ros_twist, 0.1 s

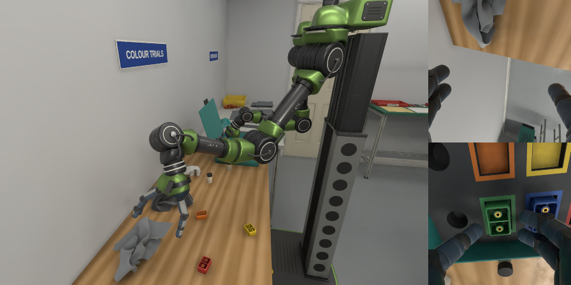R 430 -95 932, 0 12 -99, -100 -1 0, 40, tips 0 -28 145, 12 31 147, -12 28 147. L 527 684 1055, 33 34 -88, -94 7 -33, 114, tips 0 66 146, 12 -64 147, -12 -64 147. Base. Camera 270 1124 1494, 20 -90 -38, -98 -21 0

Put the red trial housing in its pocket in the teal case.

right_twist: {linear: {x: -0.011, y: -0.087, z: 0.098}, angular: {x: -0.08, y: 0.03, z: -0.41}}
right_gripper: {position: 0.042}
right_thumb: {thumb_x: 0.000, thumb_y: 0.000, thumb_z: 0.000}
right_index: {index_x: 0.000, index_y: -0.014, index_z: -0.002}
right_middle: {middle_x: 0.000, middle_y: 0.000, middle_z: 0.000}
left_twist: {linear: {x: -0.053, y: -0.025, z: -0.048}, angular: {x: 0.00, y: 0.05, z: -0.05}}
left_gripper: {position: 0.096}
left_thumb: {thumb_x: 0.000, thumb_y: -0.041, thumb_z: 0.001}
left_index: {index_x: 0.000, index_y: 0.047, index_z: 0.000}
left_middle: {middle_x: 0.000, middle_y: 0.047, middle_z: 0.000}
cmd_vel: {linear: {x: 0.000, y: 0.000}, angular: {z: 0.00}}
